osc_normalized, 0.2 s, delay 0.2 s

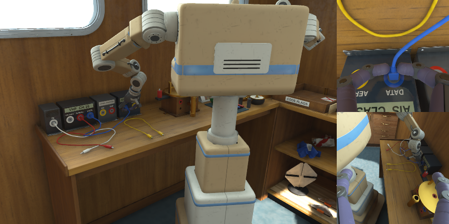R 319 -118 451, -26 86 -44, 93 34 11, 126, tips 0 -74 146, 0 74 147. L 443 404 47, 45 28 -85, -51 86 1, 10, tips 0 14 130, 0 -12 131. Base. Camera -967 343 562, 93 -11 -35, -11 -99 2

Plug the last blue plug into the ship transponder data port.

[-0.003, -0.003, 0.000, 0.000, 0.000, 0.000, -1.00, 0.000, 0.000, 0.000, 0.000, 0.000, 0.000, 0.018, 0.011, 0.001, 0.000, 0.000, 0.000, 1.00, 0.000, -0.025, -0.025, 0.000, 0.034, -0.038, 0.000, 0.000, 0.000]
